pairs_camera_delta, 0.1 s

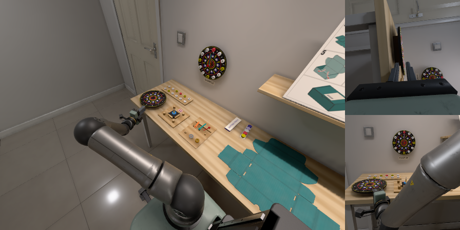R -216 -48 941, 44 -63 63, 2 -70 -72, 18. Base. Camera 673, 0 -70 -72

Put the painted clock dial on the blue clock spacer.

position x=-1 y=+2 z=+4 rotation rx=+0.0 ry=+0.0 rz=-2.1
